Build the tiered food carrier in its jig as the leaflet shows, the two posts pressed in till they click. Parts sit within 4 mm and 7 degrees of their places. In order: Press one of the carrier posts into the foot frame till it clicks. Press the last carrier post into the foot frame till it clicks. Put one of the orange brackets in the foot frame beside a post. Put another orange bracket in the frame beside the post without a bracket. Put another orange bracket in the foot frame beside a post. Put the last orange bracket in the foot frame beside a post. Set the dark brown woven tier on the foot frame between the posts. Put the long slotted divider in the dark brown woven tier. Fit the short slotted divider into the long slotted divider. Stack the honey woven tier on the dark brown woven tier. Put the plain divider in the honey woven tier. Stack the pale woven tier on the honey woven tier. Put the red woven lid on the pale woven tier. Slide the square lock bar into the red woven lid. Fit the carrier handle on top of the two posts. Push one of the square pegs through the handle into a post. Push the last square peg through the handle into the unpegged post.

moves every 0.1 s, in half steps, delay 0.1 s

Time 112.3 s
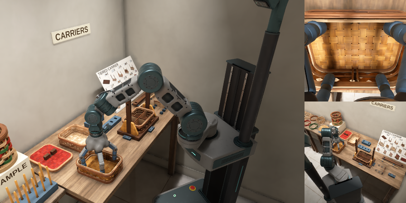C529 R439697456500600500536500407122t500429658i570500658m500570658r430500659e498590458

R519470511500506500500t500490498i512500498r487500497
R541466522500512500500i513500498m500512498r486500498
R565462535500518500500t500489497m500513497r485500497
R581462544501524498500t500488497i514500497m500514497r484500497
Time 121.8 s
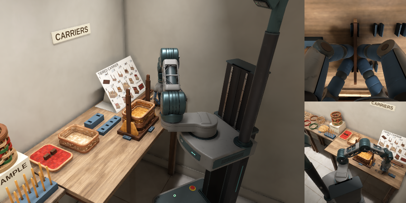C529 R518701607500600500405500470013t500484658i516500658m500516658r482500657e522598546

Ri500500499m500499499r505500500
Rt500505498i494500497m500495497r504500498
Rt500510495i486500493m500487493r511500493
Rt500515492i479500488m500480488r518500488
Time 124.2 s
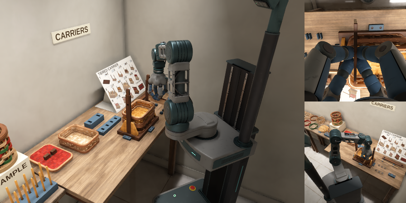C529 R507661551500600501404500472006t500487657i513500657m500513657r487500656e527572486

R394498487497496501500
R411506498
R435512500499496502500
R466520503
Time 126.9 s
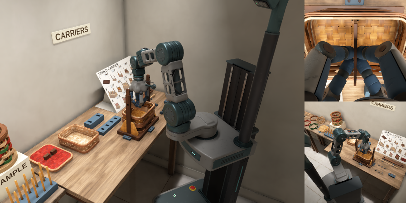C529 R482672547501600498405501469006t500487657i513500657m500513657r487500656e518576493

R500534500i479499488m502480488r518499490
R500532500i479499488m502480488r518499490
R500526500i479499487m502480488r518499489
R500520500i479499487m502480488r518499489
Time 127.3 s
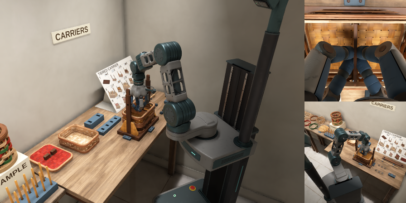C529 R482679547501600498405501469006t500487657i513500657m500513657r487500657e516577496

Ri479499487m502480488r518499489
Ri479499487m502480488r518499489
R500500500i479499487m502480488r518499489
Ri479499487m502480488r518499489
Rt500510494i484499491m502484491r514499492
Rt500504498i494500497m501495497r505500497
R500496500t500499500i501500500m500501500r499500500
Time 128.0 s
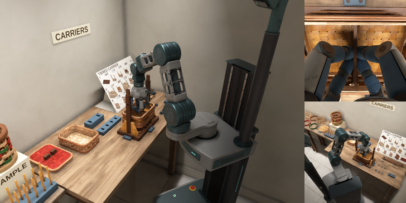C529 R482680547501600498405501469007t500487657i513500657m500513657r487500656e516578497

R500486500t500497500i503500500m500503500r497500500
R499474502t500495500i505500500m500505500r495500500
R500460500t500482499i517500499m500517499r482500500
R497450501500502500500t500468499i532500499m500531499r468500500
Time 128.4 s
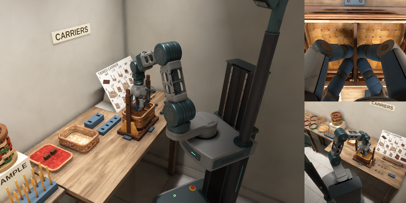C529 R482677547501600498405501469016t500483657i517500657m500517657r482500657e516577496

R479446504500512500500t500466500i536500499m500536500r463500500
R453448508500522500500t500465500i537500500m500537500r463500500
R425454507498532499500t500478500r477500500
R404460500500542500500t500488500i514500500r487500500e457522518
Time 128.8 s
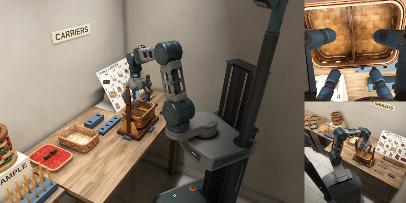C529 R476665548501600499402501480096t500442657i556500657m500556658r443500658e517576494

R394470487500548500500
R393484471500552500500m500502500
R395498461502554501500
R398510454502556501500
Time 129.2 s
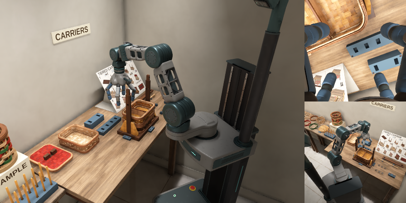C529 R453660545501600498401502516112t500435657i565500657m500565657r435500658e506580498

R405522443502556501500
R410532441501556503500
R413540438501556503500
R417544435499554502500
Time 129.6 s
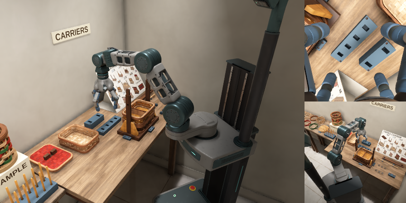C529 R433665533501600499416501554112t500435657i565500657m500565657r435500658e495586497

R419548434499552502500
R423552436501548503500
R426556435501544503500
R426556435501540503500
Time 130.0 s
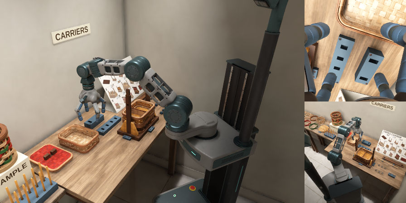C529 R417675519501600500442501581112t500435657i565500657m500565657r435500658e483595494

R431554442499536502500
R442548448499530502500
R459538465501520503500
R473524477501512503500
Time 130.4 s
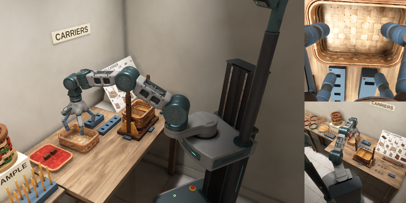C529 R403685508501600500464501593112t500435657i565500657m500565657r435500658e472606492

R488512488
hold
hold
hold
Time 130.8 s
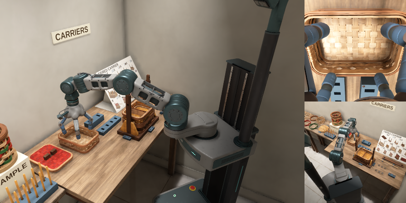C529 R401688505500600500467500594112t500435657i565500657m500565657r435500658e470610491

R499502502
R499508502
R499516502
R499524502
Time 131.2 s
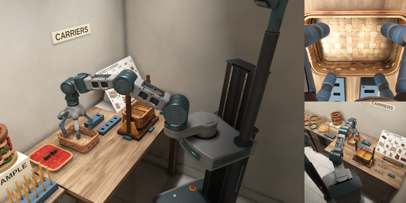C529 R400689506500600500467500594112t500435657i565500657m500565657r435500658e470610491

R500530500e499516497
R500534500e499516497
R501530498e499512497
R502522501e498510499
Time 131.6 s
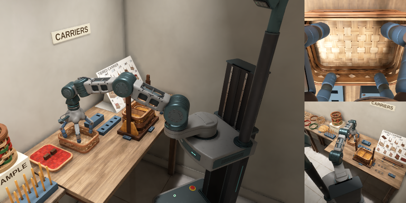C529 R400695506500600500467500594112t500435657i565500657m500565657r435500658e469613491

R499510502
hold
R500500500
hold
Rt500494500i506500500m500506500r494500500
Rt500490500i510500500m500510500r490500500
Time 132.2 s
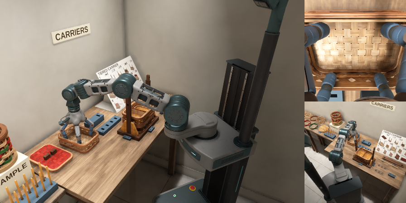C529 R400697506500600500467500594112t500435657i565500657m500565657r435500658e469615491

R501500498500498500500m500509500
hold
R500500500500500500500t500495500i506500500m500506500r494500500
R500500500t500494499i507500499m500507499r493500499
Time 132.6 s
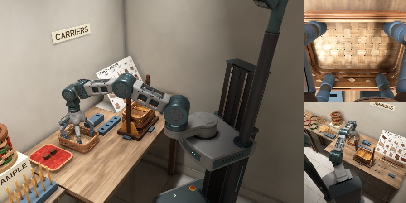C529 R401697506500600500466500594122t500429658i570500658m500570658r430500658e469614490

Rt500493499m500508499r492500499
Rt500492499i508500499m500509499r491500498
Rt500491499i509500499m500510499r490500498
R500492500t500490499i510500499m500511499r488500498
R503480503500502500500t500490498i511500498m500512498
R511460514500512500500t500489498i512500498m500513498r486500498
R527446527500522500500t500488497m500514497r485500497
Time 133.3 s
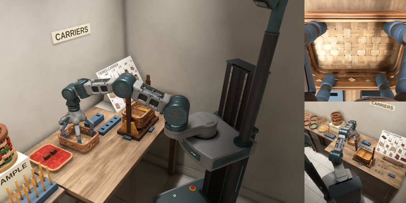C529 R401696506500600500467500594122t500429658i571500658m500570659r430500658e469613490

R543434543500534500500t500487498i514500498m500515497
R555428554500542500500t500486497i514500497m500516496r484500496
R561428561500552500500i515500497m500517496r483500496
R564432563500556500500t500485497i516500497m500518496r482500496
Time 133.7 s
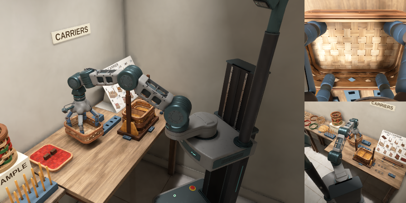C529 R409683514499600500489500599122t500429658i571500658m500570659r430500658e477603492

R567438566498560499500t500484496i517500496m500519495r481500496
R570442570499564497500t500483496i518500496m500520495r480500496
R571448572501566498500t500482496i519500495m500521495r479500495
R574454571501566498500i519500495m500522495r478500495
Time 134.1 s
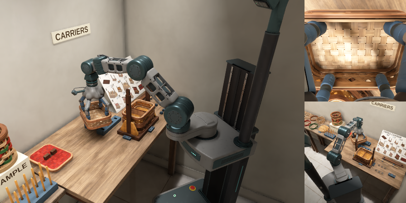C529 R423669528499600500533501594122t500429658i571500658m500570658r430500658e487593496

R576462570500564500500t500481495i520500495m500523494r477500494
R580468572500564500500t500480495i521500495m500524494r476500494e541484516
R581478570501560498500t500479495i522500495m500525494r475500494
R581486566501554498500t500478495i523500494m500526493r474500493
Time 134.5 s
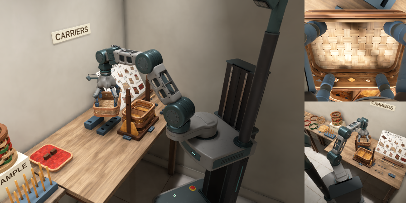C529 R440661543499600500574501568122t500429658i571500658m500570658r430500658e497588499

R574496561500546500500m500527493r473500493
R565500552500538500500t500477495i524500494r472500493
R548502534499526497500t500476494i525500493m500529492r471500492
R530502522501516498500t500475494i526500493r470500492
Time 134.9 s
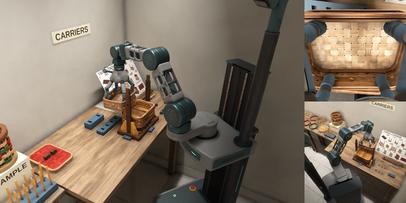C529 R456660556499600500593501538122t500429658i571500658m500570658r430500658e504585503

R514502513500508500500m500530491r469500491
Rt500474493i527500492m500531491r468500491
Rt500473493i528500492m500532490r467500491
Rt500472493i529500492m500533490r466500490
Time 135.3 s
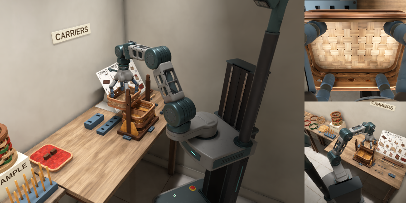C529 R460660559499600500595501530122t500429658i571500658m500570658r430500658e506585504

Rt500472492i530500491m500534489r465500489
R503498497t500471492m500535489r464500489
R512498492t500470492i531500491m500536489r463500489
R526498485500502500500t500469491i532500490m500537488r462500488
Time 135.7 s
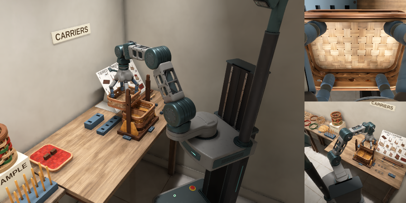C529 R460660559499600500595500531122t500429658i571500658m500570658r430500658e506585504

R545498476i533500490
R557500470t500468490i534500490m500538487r461500487
R564502469t500467490i534500489m500539486r460500486
R562506468i535500489m500540486r459500486
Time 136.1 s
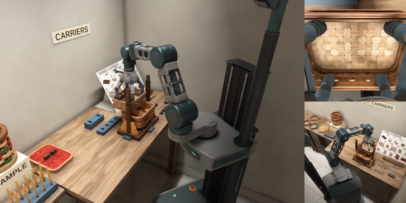C529 R470660553499600500595501530122t500429658i571500658m500570658r430500658e512581498

R553506473t500466489i536500488m500541485r458500485
R543508477t500465489i537500488m500542485r457500485
R530508487m500543485r456500484
R518508493t500464488i538500487m500544484r455500483
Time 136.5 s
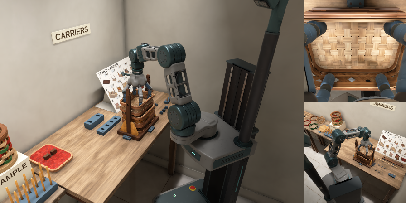C529 R481662548499600500595501530122t500429658i571500658m500570658r430500658e520578491

R508510497i539500487m500545483
R501512498t500463488r454500482
R500512500i540500486m500546482r453500482
R500510500i541500486m500547482r452500481
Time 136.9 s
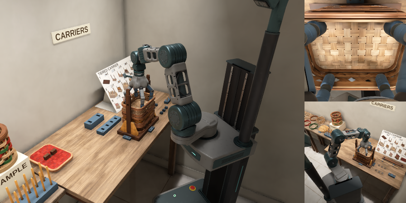C529 R482664547499600500595500530122t500429658i571500658m500570658r430500658e521577490

R500506500i542500485m500548481
Ri543500485r451500480
Rt500462487i543500484m500549480
Ri544500484
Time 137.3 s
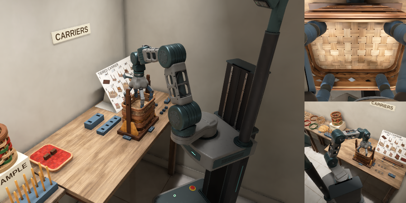C529 R482665547500600500595500530122t500429658i571500658m500570658r430500658e520578490

Rt500486496i518500495m500521494r479500494
Rt500505499i496500499m500497499r503500499
R500500500t500509499i491500499m500492499r508500499
Rt500512500i489500500m500489500r511500500
R500496500t500513500i487500500m500487500r512500500
R500484500t500513500i487500500m500487500r512500500
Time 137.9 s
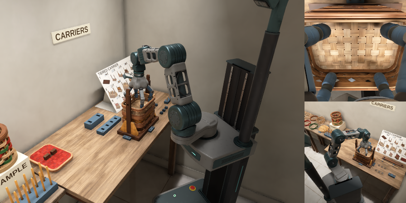C529 R482665547500600500595500530105t500439657i563500657m500563657r437500657e521578490

R497470501t500512500i488500500m500488500r512500500
R480458506t500512500i488500500m500488500r512500500
R458452510t500512500i488500500m500488500r512500500
R435460515501502498500t500512500i488500500m500488500r512500500
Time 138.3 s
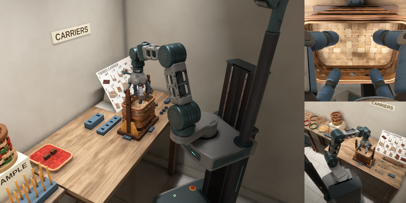C529 R479658548499600500595501530076t500454657i549500657m500549657r451500658e520577490

R416476518t500505500i489500500m500489500r512500500
R404496511t500505500i495500500m500495500r505500500
R397510497i495500500m500496500r505500500
R400518474499498502500t500513496i483500494m500482494r518500494e448532514
